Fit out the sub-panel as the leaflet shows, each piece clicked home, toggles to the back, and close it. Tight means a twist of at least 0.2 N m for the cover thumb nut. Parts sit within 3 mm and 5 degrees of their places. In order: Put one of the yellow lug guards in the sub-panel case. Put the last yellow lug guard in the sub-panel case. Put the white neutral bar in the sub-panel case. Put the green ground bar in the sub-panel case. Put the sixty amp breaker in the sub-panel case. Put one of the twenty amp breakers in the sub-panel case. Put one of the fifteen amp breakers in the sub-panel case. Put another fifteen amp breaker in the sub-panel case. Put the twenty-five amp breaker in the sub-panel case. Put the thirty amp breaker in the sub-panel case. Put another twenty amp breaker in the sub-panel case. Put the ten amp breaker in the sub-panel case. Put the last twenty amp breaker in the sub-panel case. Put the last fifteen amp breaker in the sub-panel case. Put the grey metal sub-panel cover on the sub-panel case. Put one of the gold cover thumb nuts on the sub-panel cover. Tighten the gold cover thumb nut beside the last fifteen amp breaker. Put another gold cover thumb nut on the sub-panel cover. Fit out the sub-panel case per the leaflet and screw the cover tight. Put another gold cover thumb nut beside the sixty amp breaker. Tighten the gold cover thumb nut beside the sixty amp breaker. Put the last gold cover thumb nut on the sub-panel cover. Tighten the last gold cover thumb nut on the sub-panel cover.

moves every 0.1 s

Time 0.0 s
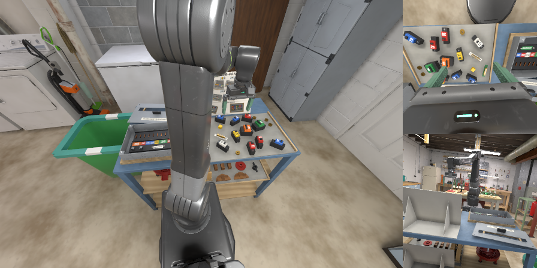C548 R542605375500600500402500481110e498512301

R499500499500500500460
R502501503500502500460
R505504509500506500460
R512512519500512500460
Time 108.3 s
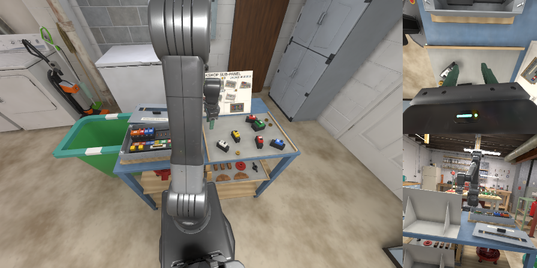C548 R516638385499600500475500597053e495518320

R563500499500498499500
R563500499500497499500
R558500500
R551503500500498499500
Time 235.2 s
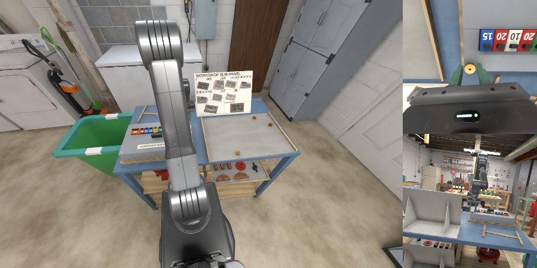C548 R476650407500600500405500467033e477528339

R500499499500444500500
R500499499500444500500
R500500499500444500500
R500500499500444500500
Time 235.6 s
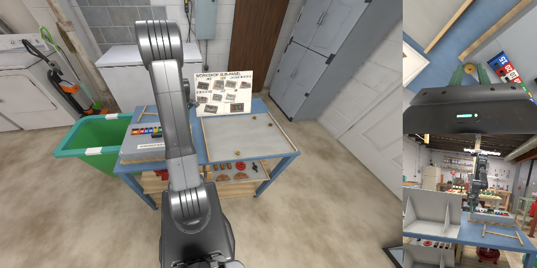C548 R476650407500600500463500407033e477528339

R500499499500444500500
R501499499500446500500
R501499499500455500500
R500499499500468500481
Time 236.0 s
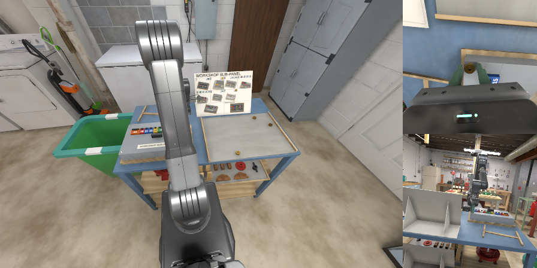C548 R477650407500600500535500406033e477528339

R500499499500483500500
hold
hold
R500500499
hold
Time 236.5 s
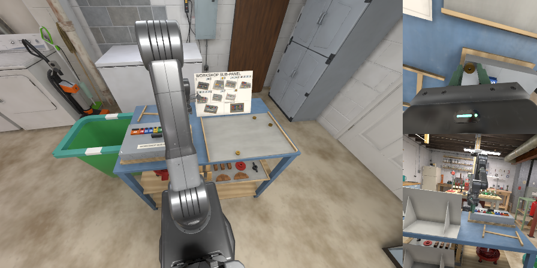C548 R476650407500600500543500410033e477528339

hold
hold
hold
hold
R500499499500502500500
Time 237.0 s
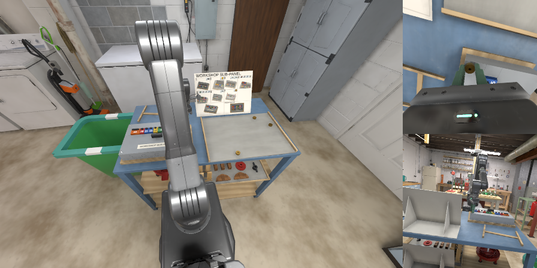C548 R476650407500600500543500410023e477528339

R500499499500512500500
R500499499500525500500
R500499499500540500500
R500499499500552500500
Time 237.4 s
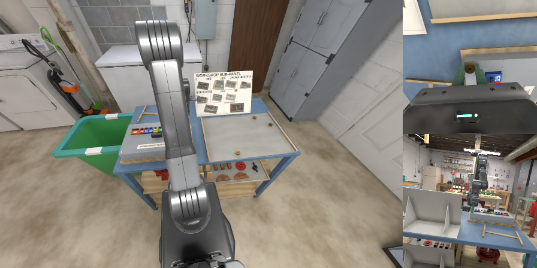C548 R476650407500600500507500400023e477528339

R500499499500557500500
R500499499500558500500
R500499499500558500500
R500499499500558500500
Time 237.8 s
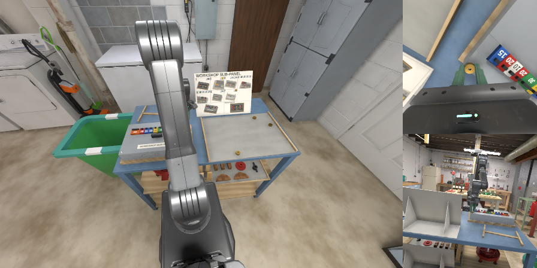C548 R476650407500600500428500430023e477528339

R500499499500558500500
R500499499500557500500
R500499499500557500500
R500499499500558500500
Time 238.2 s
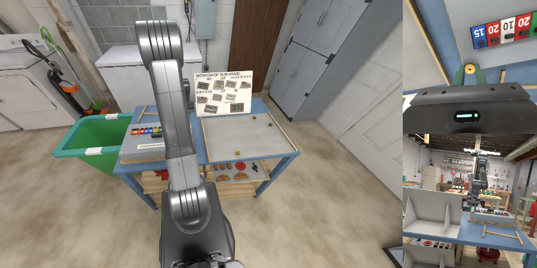C548 R476650407500600500401500511023e477528339

R500499499500558499500
R500499499500558499500
R500499499500558500500
R500499499500556500500
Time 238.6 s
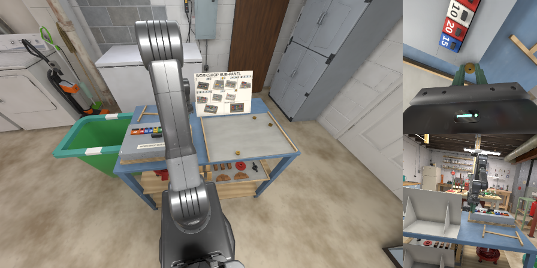C548 R476650407500600500445500584023e477528339

R500499499500546500500
R500499499500533500500
R500499499500518500500
hold
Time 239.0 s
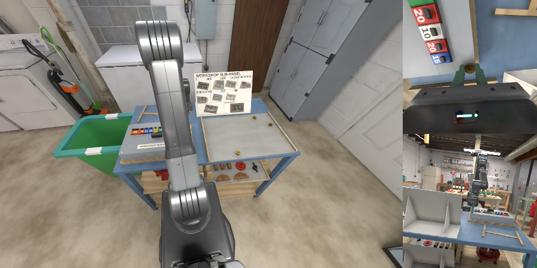C548 R476650407500600500492500600023e477528339

hold
R501499499500502500515
hold
hold
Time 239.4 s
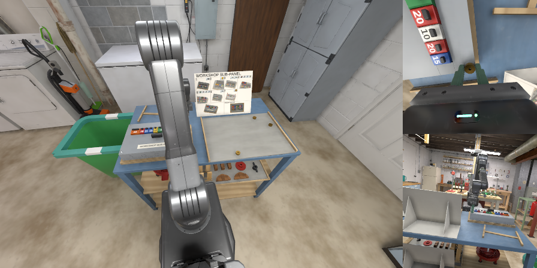C548 R476650407500600500494500600038e477528339

hold
hold
hold
R500493499
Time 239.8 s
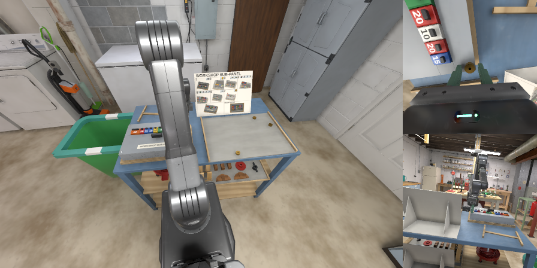C548 R477649407500600500494500600038e477528339

R500485499
R501477499
R505473499500499500500
R515480500500496500500
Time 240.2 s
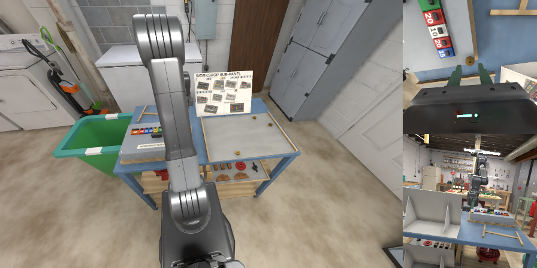C548 R478640407500600500493500600038e479525334

R527490501500493500500
R542497502500489500500
R554498501500486500500
R561499501500485500500
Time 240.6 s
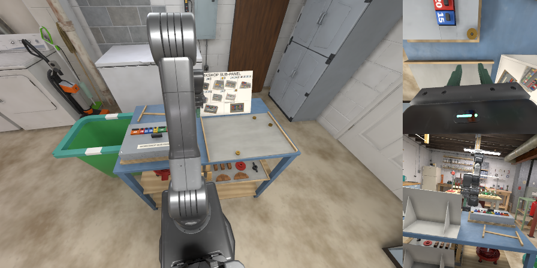C548 R498638409500600500475500597038e486525334

R563499502500485499500
R563500502500484499500
R562500502500484500500
R563499502500484500500
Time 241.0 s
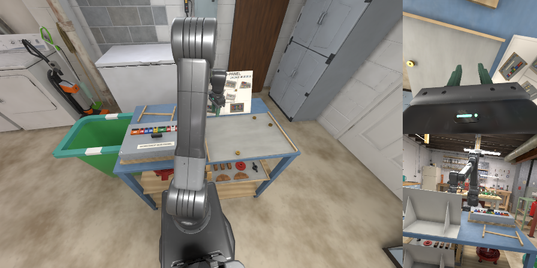C548 R526638410499600500453500588038e498527338

R563499502500484499500
R563499502501484499500
R562500502500484499500
R562499502500484499500
